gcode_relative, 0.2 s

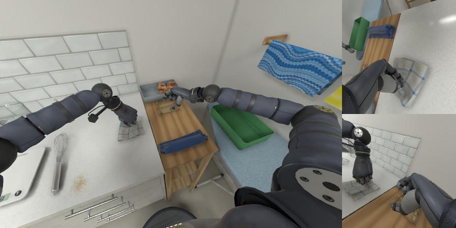R 567 -175 1041, 23 50 -84, 84 33 43, 25, tips 15 19 124, 15 75 126, 6 44 74, -10 40 66, -21 39 59. L 584 46 948, 34 14 -93, 53 79 31, 0, tips 16 -39 125, 19 -52 126, 7 -44 72, -10 -40 64, -21 -39 57. Base. Head -20 46. Camera 126 -28 1442, 66 -24 -72, -34 -94 0

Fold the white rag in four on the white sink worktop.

T1 G91 G1 X0.0 Y0.0 Z0.0 A0.0 B0.0 C0.0 S25.3
T2 G91 G1 X0.1 Y0.0 Z0.9 A0.0 B0.0 C0.2 S0.0
T2 M100 (thumb) 0.5 -2.3 -1.7
T2 M100 (index) 1.0 2.9 -1.6
T2 M100 (middle) 0.0 -0.1 -2.8
T2 M100 (ring) 0.0 0.0 -1.9
T2 M100 (little) 0.8 -1.0 -1.2
